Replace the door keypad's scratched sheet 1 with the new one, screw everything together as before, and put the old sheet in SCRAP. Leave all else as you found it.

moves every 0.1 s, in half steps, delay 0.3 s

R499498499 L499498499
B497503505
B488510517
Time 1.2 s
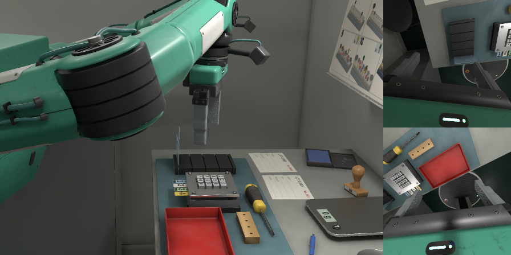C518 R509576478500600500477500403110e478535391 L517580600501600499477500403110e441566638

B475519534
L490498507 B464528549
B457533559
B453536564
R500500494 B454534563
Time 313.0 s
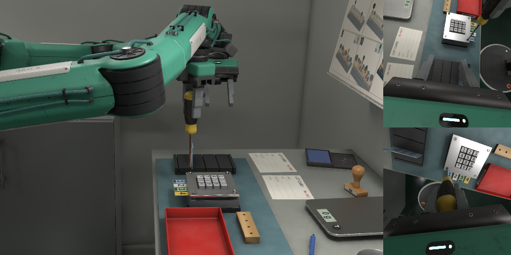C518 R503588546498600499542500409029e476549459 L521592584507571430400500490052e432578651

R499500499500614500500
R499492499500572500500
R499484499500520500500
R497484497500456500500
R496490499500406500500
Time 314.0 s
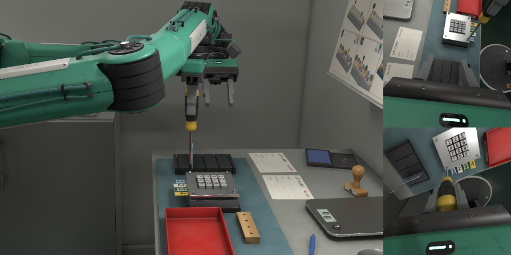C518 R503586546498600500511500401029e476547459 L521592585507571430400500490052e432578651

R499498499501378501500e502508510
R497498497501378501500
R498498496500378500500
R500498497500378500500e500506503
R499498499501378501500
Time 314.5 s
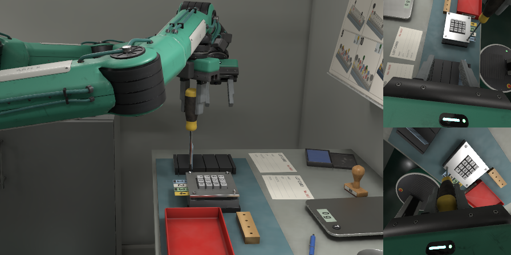C518 R503586546499600498589500455029e476549460 L521592585507571430400500490052e432578651

R499496499501378501500
R500498497500378500500e500504497
R499498499500378500500
R497498497501378501500
R497498497501380501500e501508499
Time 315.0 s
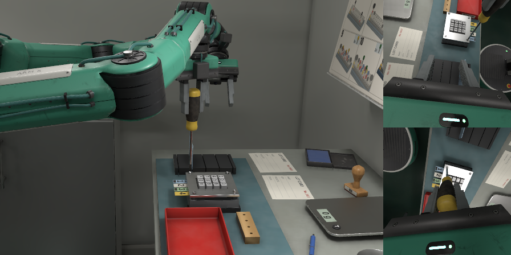C518 R503586546501600498580500560029e476551460 L521592585507571430400500490052e432578651

R499498499500380500500
R499496499500378500500
R497498500501378501500e501508501
R497498497501378501500
R497498497501386501500
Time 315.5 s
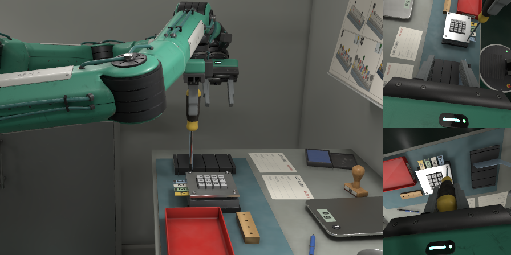C518 R503586546502600500483500599029e476551459 L521592584507571430400500490052e432578651

R497506497500426500500
R499514499
R499512499
hold
hold
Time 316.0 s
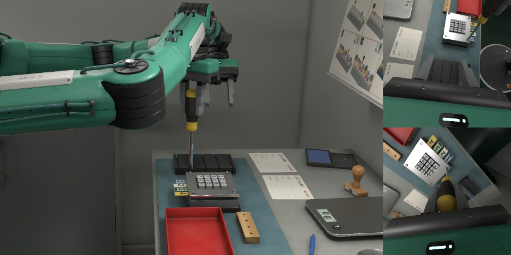C518 R503588546501600501413500550029e477554458 L521592584507571430400500490052e432578651

R497500497500548500500e499496499
R497502497500598500500
R497502497500620500500
R499502499500622500500e500496508
R499502499500622500500
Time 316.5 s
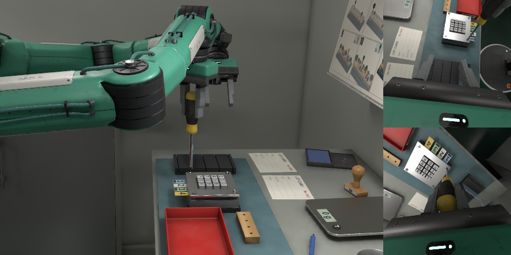C518 R503588546502600501435500576029e477554458 L521592584507571430400500490052e432578651

R499502499499622499500
R497502497499624499500e499498507
R498502496500624497500
R498502496501622499500
R500502497500622500500e500496508
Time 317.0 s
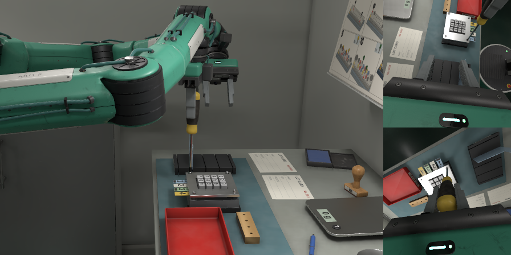C518 R503588546502600499538500593029e476552459 L521592585507571430400500490052e432578651

R499502499499624499500
R497502497499624499500
R497502497499622499500e499498501
R498502496500622500500
R497502497499622499500
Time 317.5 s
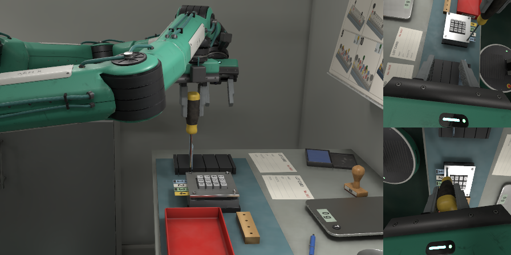C518 R503588546500600498600500508029e476551460 L521592585507571430400500490052e432578651

R497502497499622499500e500498503
R499502499499622499500
R500502497500622500500
R499502499500622500500e499494499
R497502497500624500500
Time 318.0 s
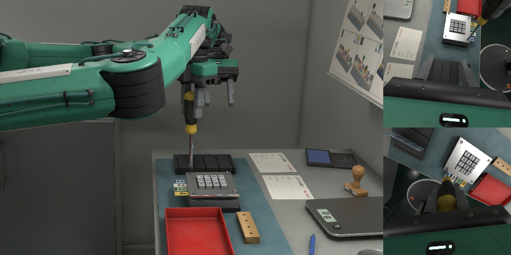C518 R503588546499600499552500415029e476550459 L521592584507571430400500490052e432577651

R497502497499624499500
R499500499500614500500
R499492499500572500500
R497484497500520500500
R497484497500456500500e499492507
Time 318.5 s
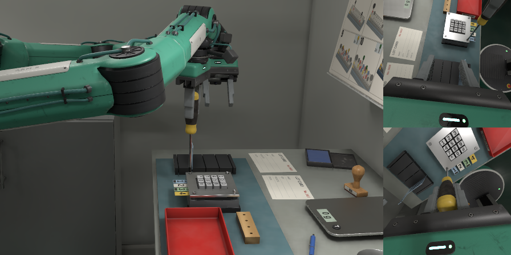C518 R503588546499600501449500414029e476548458 L521592585507571430400500490052e432578651

R497492497500408500500e500502508
R497496497500384500500e502508513
R499498499501378501500
R500498497500378503500e500508511
R498498496500378500500
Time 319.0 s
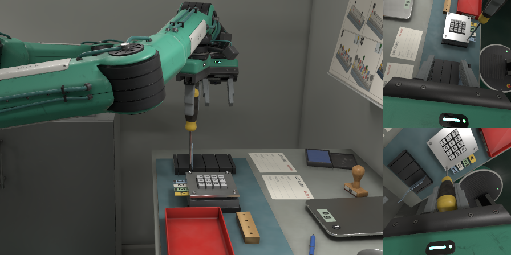C518 R502586546498600500489500401029e476548459 L521592584507571430400500490052e432578651

R497496497500378500500
R497498497500378500500e500506506
R500498497501378501500
R500498497501378501500
R497498497500380500500e500504500
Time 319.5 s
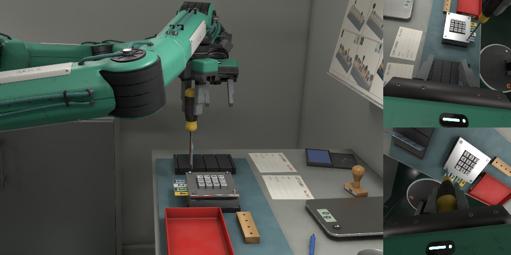C518 R503586546499600498578500437029e476550460 L521592584507571430400500490052e432578651

R497498497500378500500
R499496499500378500500
R499498499501378501500e502506504
R499498499501378501500
R500498497500378500500
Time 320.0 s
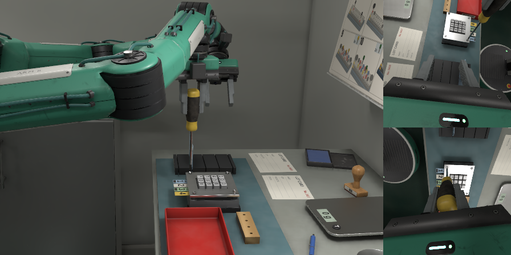C518 R503586546501600498591500541029e476551460 L521592584507571430400500490052e432578651

R499498499500378500500e500506497
R497498497501378501500
R497496497501378501500
R499498499501378501500e500504500
R499498499500378500500
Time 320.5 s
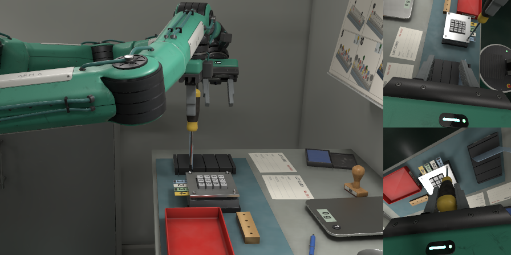C518 R503586546502600500494500600029e476552459 L521592585507571430400500490052e432578651

R497498497500388500500
R497506497500428500500
R499514499501472501500
R499512499
R497504497500500500500
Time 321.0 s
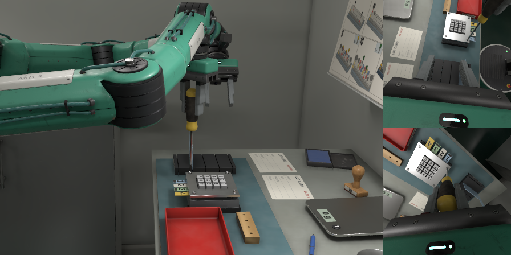C518 R503587546501600501415501552029e477554459 L521592585507571430400500490052e432578651

hold
R497500497500500500500
R499500499500508500500
R499502499500550500500e500496506
R499502499500594500500
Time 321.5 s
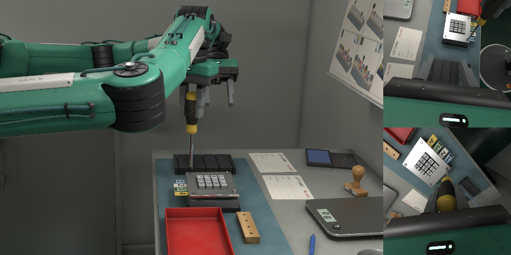C518 R503588546501600502413500550029e477555458 L521592585507571430400500490052e432578651

R497502497500618500500
R497502497500622497500e500500506
R497502497499624499500
R500502497500624500500e499494504
R500502497500624500500
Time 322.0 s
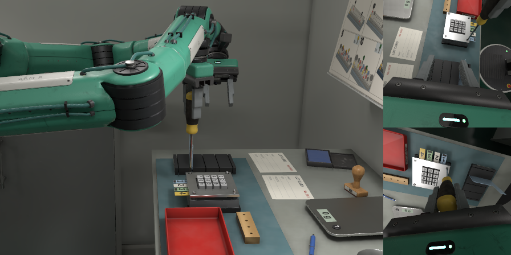C518 R503588546502600501472500596029e477554459 L521592584507571430400500490052e432578651

R497502497499624499500
R497502497499624499500
R497502497499624499500e499496504
R498502496499624499500
R497502497499624499500
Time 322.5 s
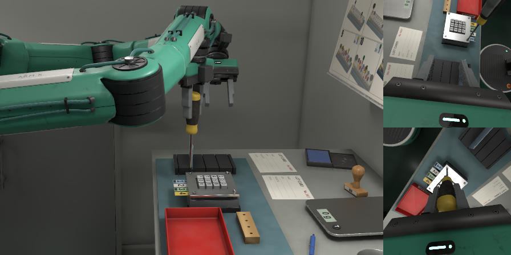C518 R503588546501600498573500568029e477553460 L521592585507571430400500490052e432578651

R497502497499624499500
R499502499499624499500e499496504
R500502497499624499500
R497502497499624499500
R497502497499624499500e500498500
